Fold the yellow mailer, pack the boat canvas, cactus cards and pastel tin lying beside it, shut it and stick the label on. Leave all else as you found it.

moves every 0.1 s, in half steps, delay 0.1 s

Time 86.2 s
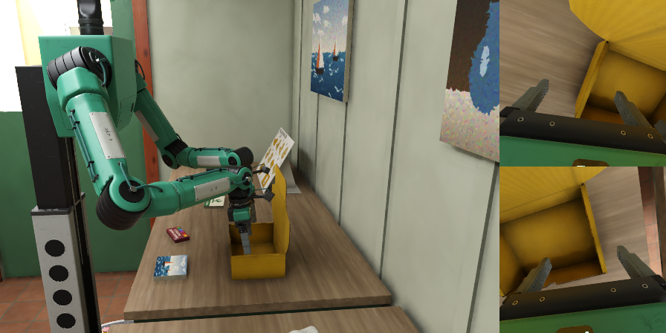C515 R496637529514599501493502400110e425575459 L498637584511599502527498404110e422594645

R444498570501532514500 L488498549497464514500
R443498558501534512500 L483500561497464512500
R444498544501534510500 L476500572497464508500
R444498530501534508500 L465500586498464506500
R442498520502536506500 L459498595498466502500e450516556
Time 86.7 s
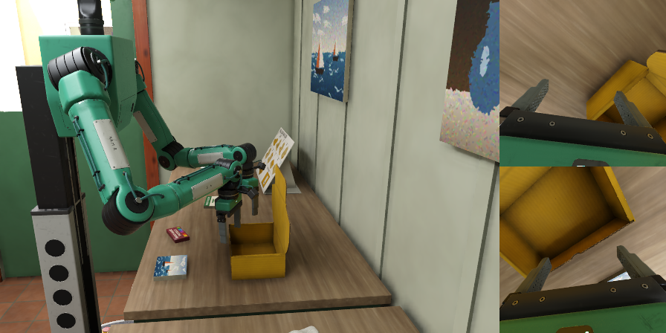C515 R482637544503600499463500407110e423585471 L494637599501600500557500418110e417596649

R443500508502536504500 L454498601500466500500
R444500500500536502500 L454500603500466500500
R444498492500534502500e459510489 L454500599500468500500
R443498488500536502500e455508484 L454500601500468500500
R445500484500536500500 L456500601502468500500
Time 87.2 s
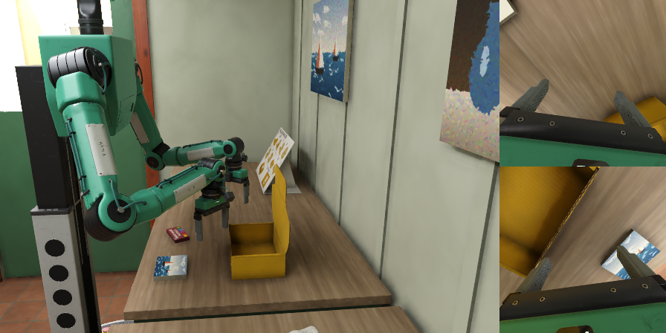C515 R467637544500600500434500425110e412590471 L482637626501600499580499440110e400601664

R445500484500534500500 L456500601502468502500
R445500484500534500500 L456498599500468502500
R445504484500536500500 L454500601500466500500
R443508484498536500500 L454502601500466500500
R443510484498536500500 L454502599500468500500e443490536
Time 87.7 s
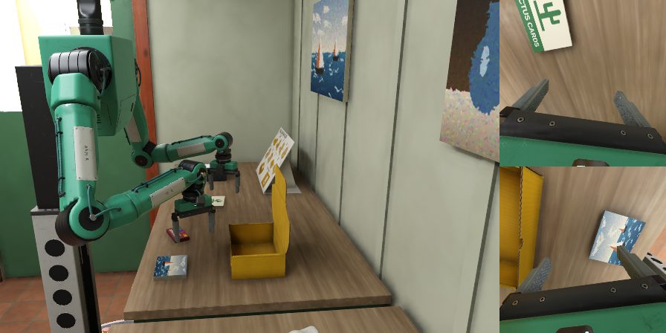C515 R453638540500600500413500451110e397591467 L470638654500600500595500468110e383601675

R445518484500536500500 L456510597502468500500e445488534
R445528482500536500500 L456524597502468500500
R445536482500534500500e437496491 L461542587500472500500
R447542484500532500500e442494494 L466554576500476500500
R467528491500520500500 L480538545502486500500
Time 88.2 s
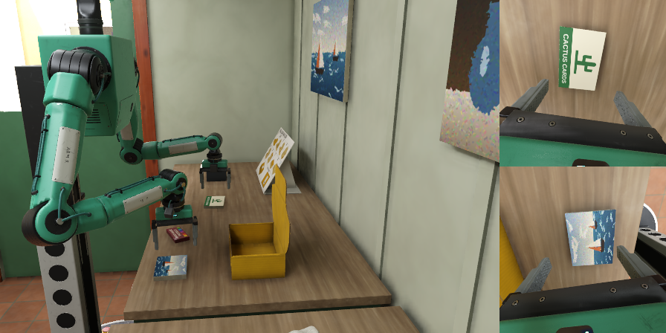C515 R438645536500600500402500482110e379591465 L459645679500600499600500495110e368599682

R488510497 L493514515
hold
L500498498500500500500
L498498498
hold
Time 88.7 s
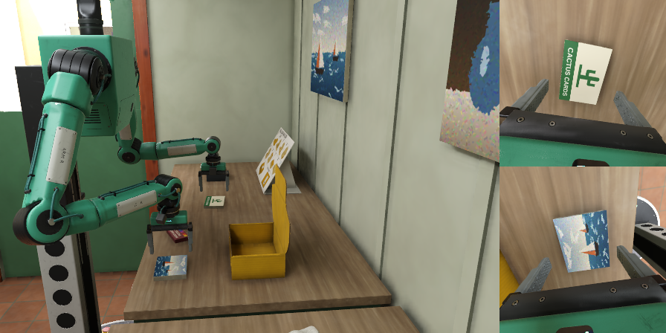C515 R435647535500600500401500487110e374590464 L458648683500600500600500500110e365598682

hold
R496500498
hold
hold
hold
R496532502500502500500 L500532504
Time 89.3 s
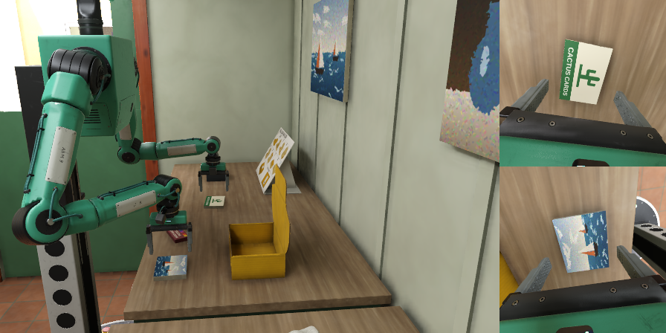C515 R435648535500600500401500487110e374590464 L458648682500600500600500500110e365598682

R494566504500504500500 L501566508500502500500
R494570504500504500500 L500570506
R496554502 L500554502
R496532500 L498530500
L498510500
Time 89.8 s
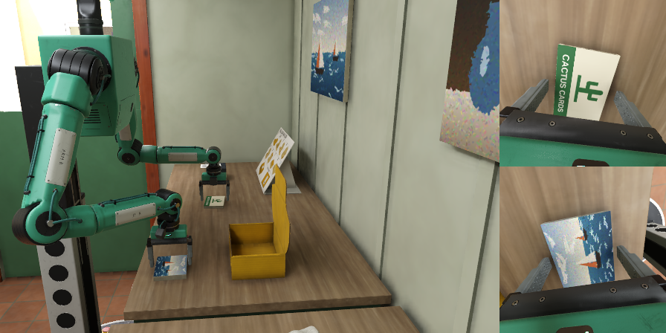C515 R434661535500600500401500490110e372592468 L458662684499600500600501499110e366599680

hold
hold
R500498500500500500483 L498498498500500500475
hold
hold
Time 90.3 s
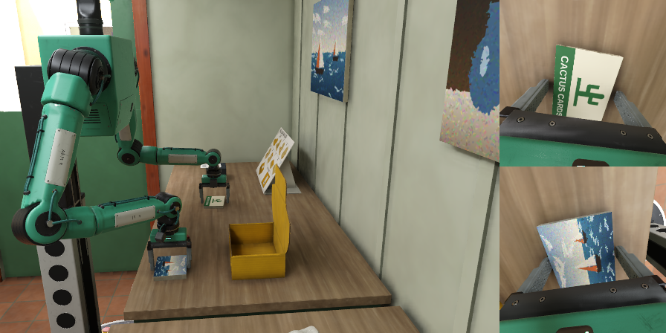C515 R434662535500600500401500490100e372592468 L458663684500600500600500499106e366599680

hold
R498492500500500500497 L498490500
R498456500e507492488 L498452500500500500495
R500416500500498500500e514490481 L500412498
R514404503500490500500e529494484 L507398483500508500500
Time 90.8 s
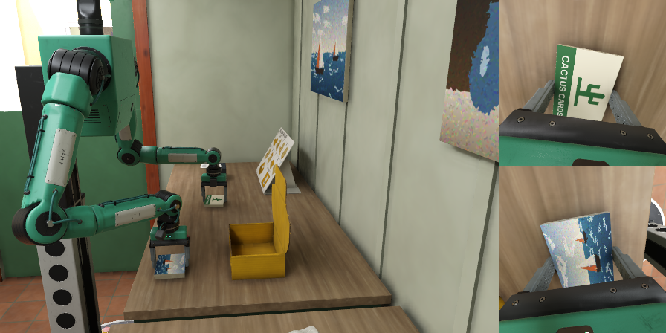C515 R434658535500600500401500490093e372591467 L458659683500600500600500499088e365599680

R527414508500480500500e547500494 L517408463500518500500
R545438512500472500500e562504501 L533434442500526500500
R553462514500466500500e570506507 L540464427500534500500
R553480516500464500500e569504509 L542482419500536500500
R553488518500464500500 L543490417500538500500
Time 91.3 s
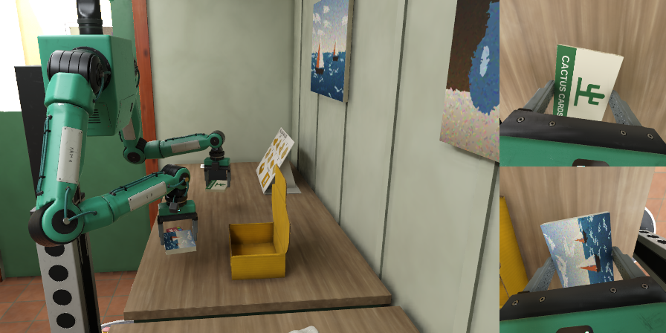C515 R443639538500600500405500470092e385591466 L464640672500600500598500480088e373599683

R553492516500464500500 L542494419500538500500
R553494516500464500500 L542496419500538500500
R553496516500464500500 L542496419498536500500
R555496516502464498500 L542496419498536500500
R553496516502462498500 L545496417500538498500e566494477
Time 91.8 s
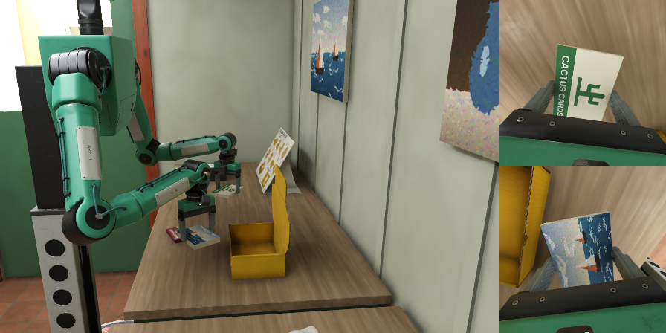C515 R458638542500600499420499440092e402591469 L476638650500600500585500448088e389599677

R553498516500464500500 L542496419500538498500
R553498518500464500500 L542496419500536500500
R553496518500464500500 L542494419498536500500
R553496516500464498500 L542494419498536500500
R555496516502464498500 L540496427500534500500
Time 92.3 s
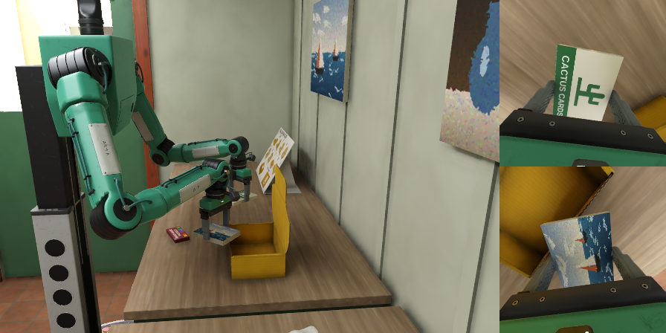C515 R473637547500600499445499417092e417589473 L489638628500600500562500422088e406597669

R553496516502464500500 L524496454500522500500
R553496518500464500500e557480520
R555496518500464498500
R555496520500464498500
R555498518500464500500
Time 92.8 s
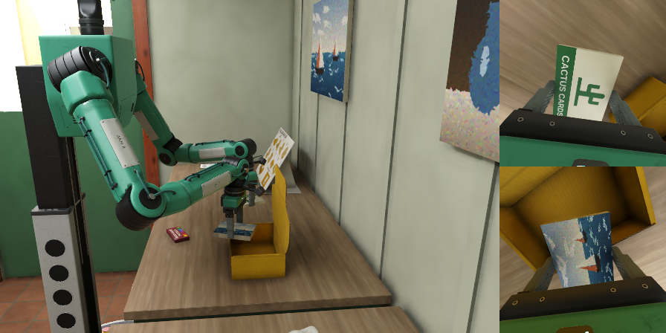C515 R488637551500600500476500403092e430584478 L494638618500600500549500413088e414596663

R555504516500466500500
R549530514500470500500
R537558511500476498500
R519580508500486498500
R506592502
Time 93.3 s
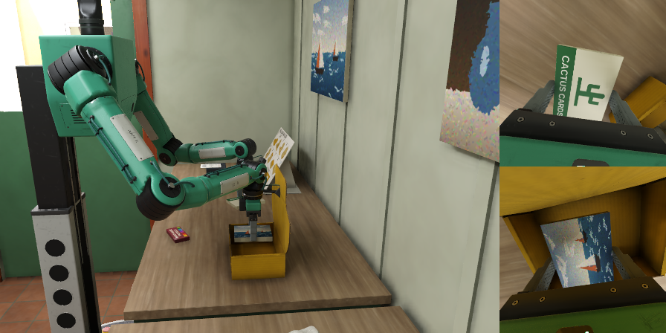C515 R502644555500600500505500400092e440582486 L494638618500600500549500413088e414596663

R498578502
R496554500
R496526500
hold
R498500500
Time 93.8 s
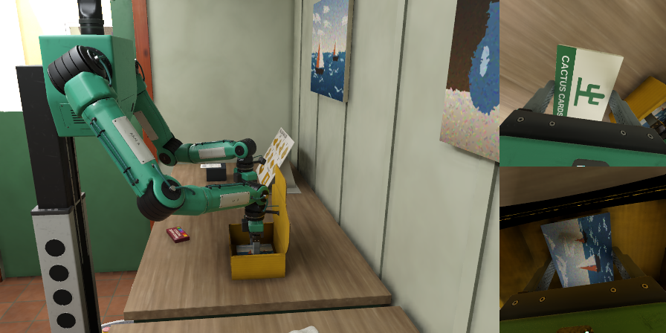C515 R503661556500600500508500400092e438585492 L494638618500600500549500413088e414596664

hold
R498500500500500500518
hold
hold
R498498500
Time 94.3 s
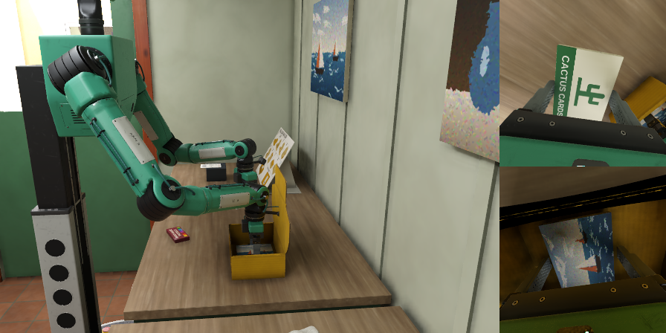C515 R503661556500600500508500400110e438585492 L494638618500600500549500413088e414596664

R498490500
R498452500e511486483
R496412498
R497392490502498500500
R496396478502494498500
R494420445504484496500
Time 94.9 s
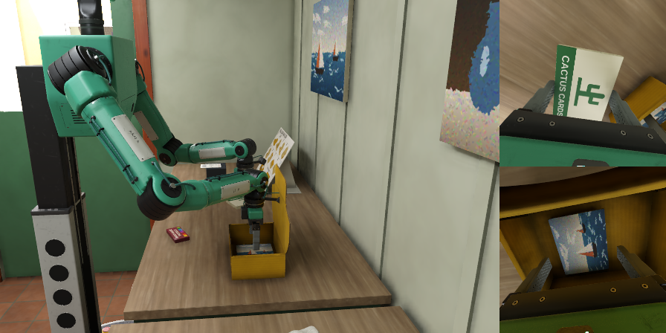C515 R503646555500600500508500400110e440582486 L494638618500600500549500413088e414596664

R495448415507474492500
R496464397509470491500
R496468395509470493500
R496468397509472493500
R494468397509472491500e459444411
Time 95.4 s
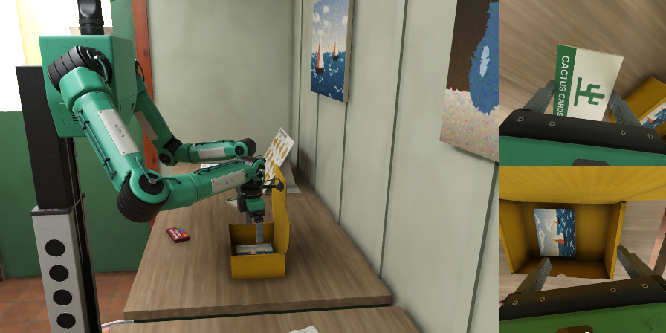C515 R502632533506600507530505405110e433573463 L494637618500600500549500413088e414596664

R494470399509470491500
R496468401509470491500 L498498494
R501468410509468491500 L503498458
R508468426509466491500 L508498420
R516470447511466491500 L512498403500502498500
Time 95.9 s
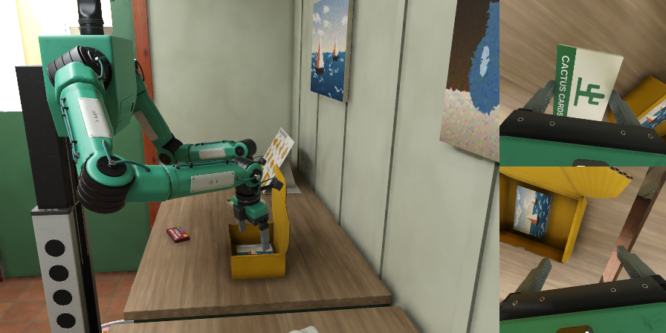C515 R501623507511598518556508417110e421557442 L494638614500600500549500413088e415596661

R521470466511466491500 L512498403500504498500
R525470482509464491500 L512496401500510500500
R527470492509464493500 L510496402500516500500e539478437
R530470498509464493500 L510498402498524498500e541474439
R530472502509464491500 L511498405498528500500e539472437
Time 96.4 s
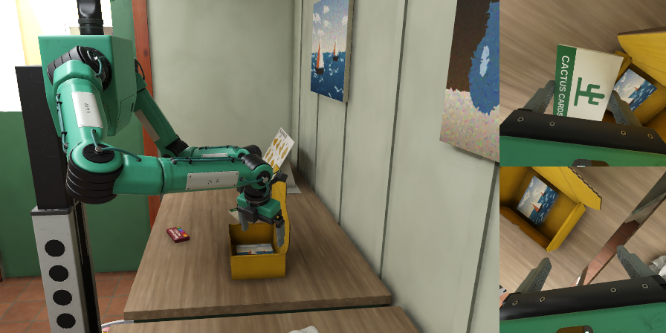C515 R508616497511595530580510441110e420551437 L498637587500600501542501409088e424593643

R532472506509464491500 L512496403498532500500e539468431
R532472506509464493500 L510498402500534500500e539464431
R533472509509466493500 L509516414500530498500
R533472511511464491500 L508536426498526498500
R531472510511464491500 L505564458498516500500e525468462
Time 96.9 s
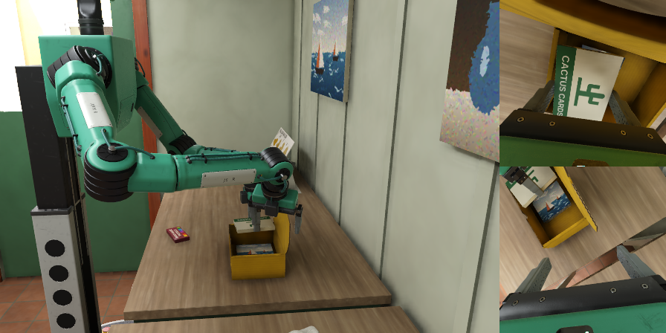C515 R517609498505591541596507472110e427551441 L501639561500600501515501401088e433585625

R531470508509466493500 L503582486e525472482
R533470509509466493500 L502572504e521480492
R529474510509466493500 L500550506e511488489
R517482507504478494500 L498524506e505492490
hold
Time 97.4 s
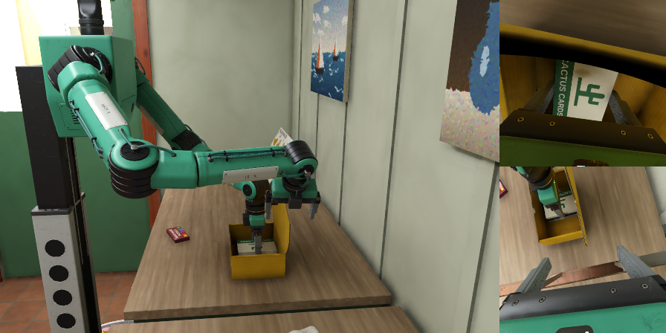C515 R526602500497587550600501505110e437552448 L503657556500600500508500400088e438579619

hold
hold
hold
hold
hold
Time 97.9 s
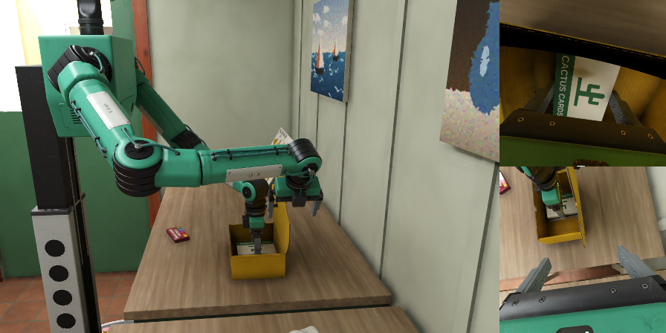C515 R527601500496587550600500508110e439552449 L502658556500600500508500400088e438579619

L498496504
L498496504
R498498502 L498498504
hold
hold
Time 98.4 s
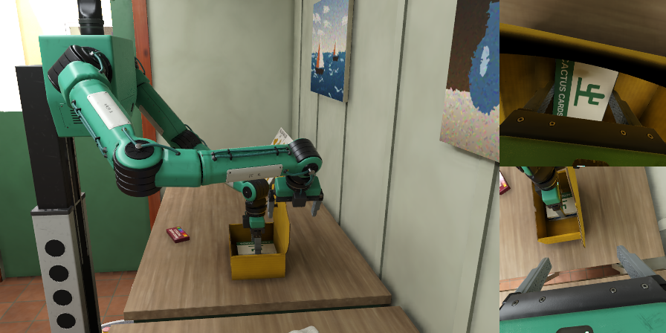C515 R527602500496587550600500508110e439552449 L503658556500600500508500400088e438579620

L498496502500500500516
hold
hold
L498498502
L498474502
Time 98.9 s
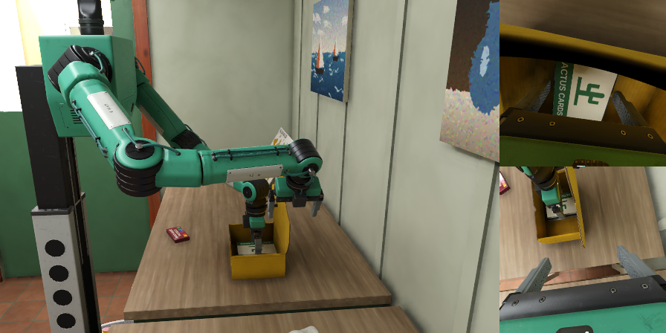C515 R527602500496587550600500508110e439552449 L503658556500600500508500400104e438579620

L496432502
L485408507500506498500
L467414517500514500500
L446438528500524500500
L431470537500532502500
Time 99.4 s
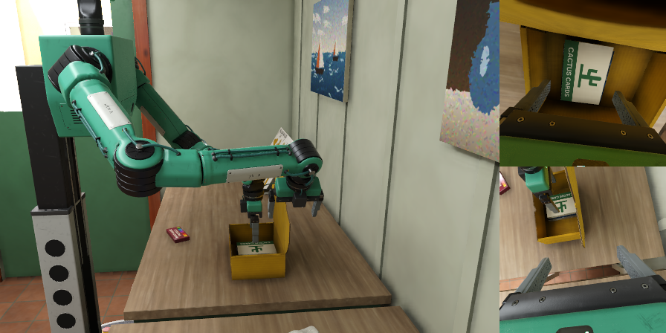C515 R527602500496587550600500508110e439552449 L500642557501600500504500400104e437582627

L423490540502536502500
L421498542502538502500e475522568
L418500544500538502500e476518570
L416500546500538502500
L416500546500538502500
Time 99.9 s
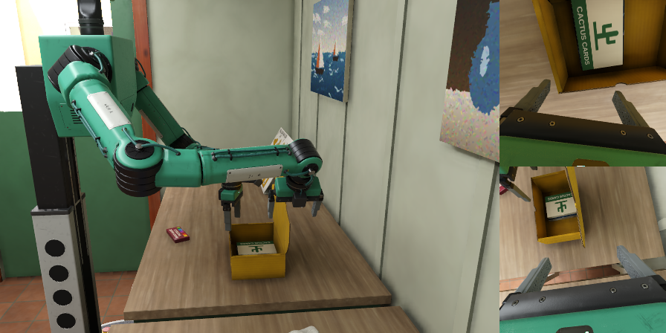C515 R527602500496587550600500508110e439552449 L481637568501600500472500404104e430589646

L414500548502538500500
L414500548502536500500
L412502547500538502500
L412502549500538502500
L412504549500538502500
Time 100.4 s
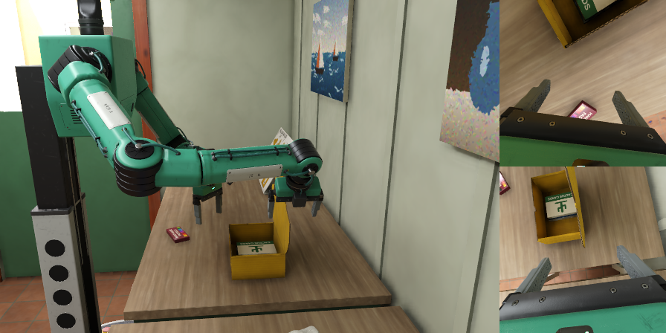C515 R527602500496587550600500508110e439552449 L459637579501600500441500419104e421592665

L412508547502538502500
L412518547502536502500
L416534546500536502500
L423552542500534500500e470488554
L441548534500524500500
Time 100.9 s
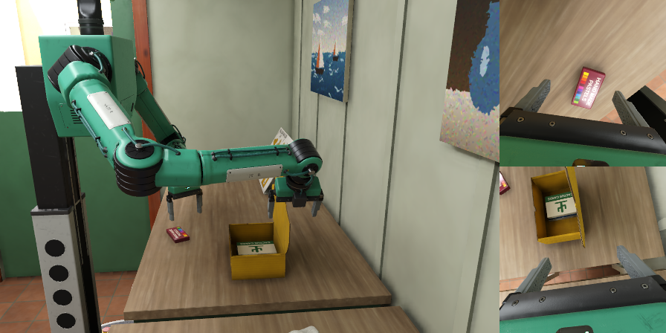C515 R527602500496587550600500508110e439552449 L437642592500600500417500444104e411591682

L473524518
R498498502
L498498500
L498498500500502500500
hold
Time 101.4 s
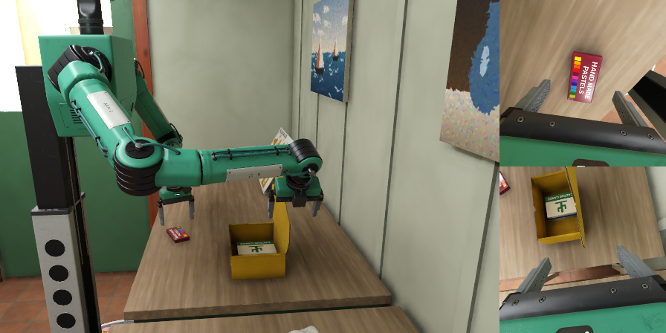C515 R527602500496587550600500508110e439552449 L429648596500600500412500453104e408589687

L498500502500500500500
L498518504
L496550504500498500500
L496568504
L498564502
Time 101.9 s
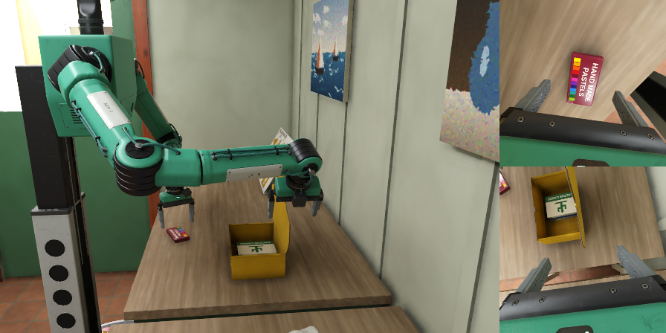C515 R527602500496587550600500508110e439552449 L429653596500600500411500454104e407590686

L500544502
L498518502
L498502502
hold
hold
L498500502500498500460
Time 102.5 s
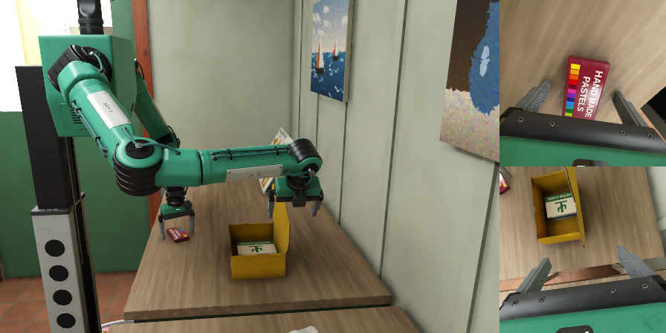C515 R527602500496587550600500508110e439552449 L429663596500600500412500453104e405592685

L498500502500498500460
L498498502500500500460
L498498502500502500476
hold
hold
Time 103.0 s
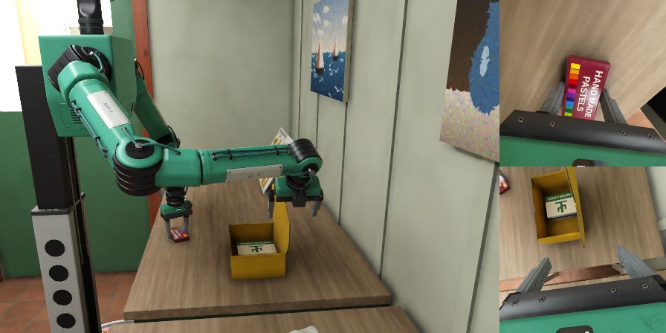C515 R527602500496587550600500508110e439552449 L429663596500600500412500453058e405592685

L498476500498500500495
L498434500
L506406496500496500500
L521402490502490500500e533492493
L542418477500480500500e540498473
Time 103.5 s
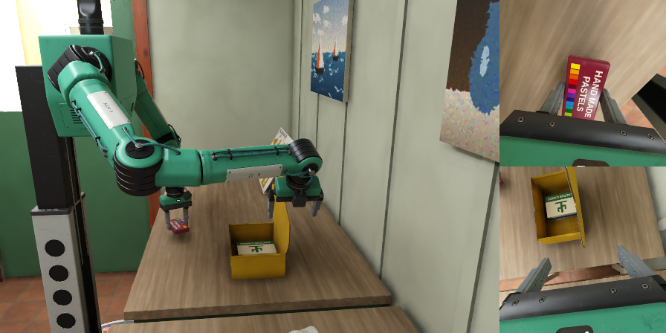C515 R527602500496587550600500508110e439552449 L429652596500600500412500452057e406590687

L563444465500472500500
L577470458500466500500
L582486456500464500500
L582492456500464498500
L580494456500464498500
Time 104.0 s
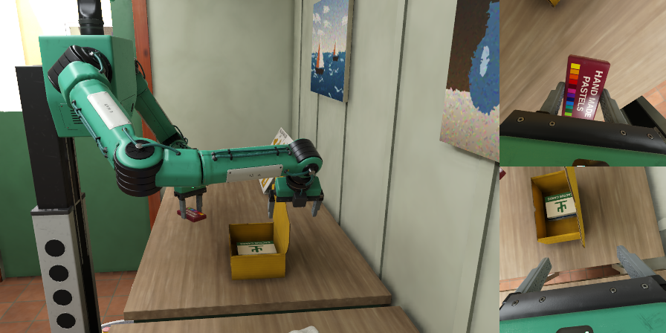C515 R527602500496587550600500508110e439552449 L446639587499600500427500431057e416591674

L580496456500464498500
L580496456498464498500
L582494456498464498500
L579494458500464500500
L579494458500464498500
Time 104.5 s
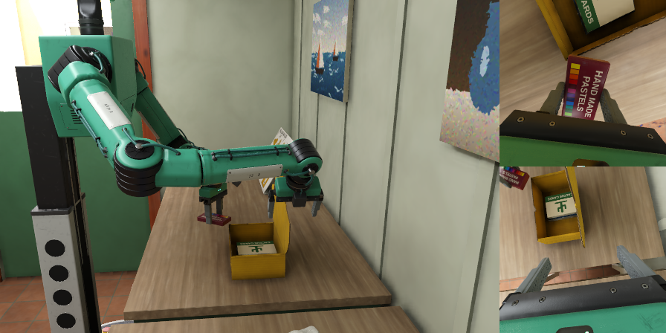C515 R527602500496587550600500508110e439552449 L468638574500600500454500411057e424592656

L575496460498466498500e537478435
L575496460498464498500
L573496464500464498500
L573498464500464498500
L573506462498464498500
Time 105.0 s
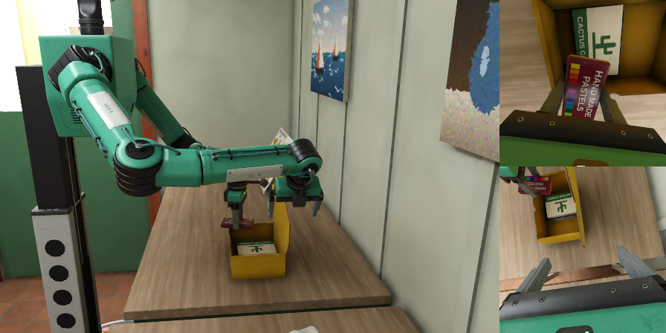C515 R527602500496587550600500508110e439552449 L489638563499600500486500401057e433586638

L558528470500472498500
L537562483500482498500
L516578495
L506562502498498496500
L500536504
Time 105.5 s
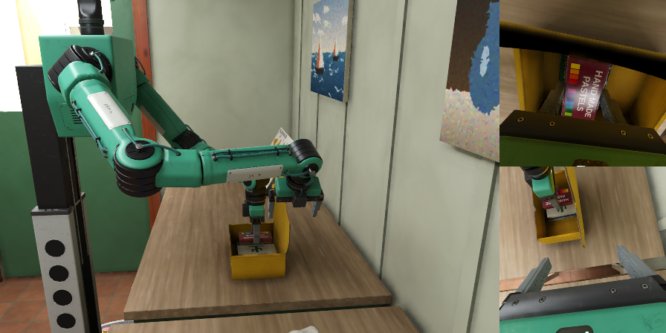C515 R527602500496587550600500508110e439552449 L502650556499600500508501400057e438580622

L498514504
hold
L498498502
hold
L498498504500500500515
hold
